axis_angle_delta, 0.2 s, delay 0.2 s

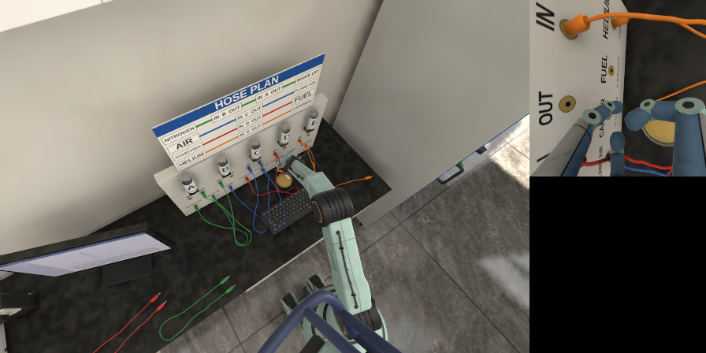R 666 -236 119, 51 -34 -79, -67 42 -61, 9, tips 0 0 147, 16 9 108, -17 9 108. Base. Camera 168 243 1216, 39 -26 -89, -53 -85 1

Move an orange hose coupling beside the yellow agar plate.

position: 2.2 2.2 -5.2; rotation: 0.36 0.37 -0.86 13.2; gripper: 1.0; thumb: 0.0 0.0 -0.1; index: 0.0 0.0 0.0; middle: 0.0 0.0 0.0
base: 0.0 0.0 0.0
